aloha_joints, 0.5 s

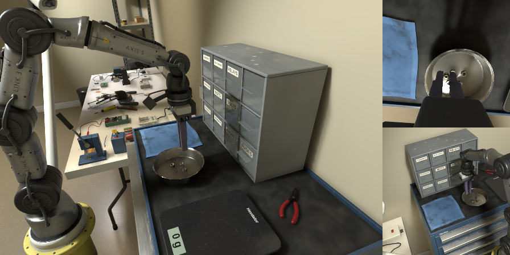R joints -4 3 17 95 0 65 4, 376 30 74, 0 0 -100, 1 -100 0, 10. Camera 248 -502 435, 25 84 -49, 95 -31 -5
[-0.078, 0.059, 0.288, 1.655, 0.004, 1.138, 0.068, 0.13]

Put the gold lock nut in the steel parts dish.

[-0.045, 0.064, 0.292, 1.654, -0.002, 1.130, 0.038, 0.00]
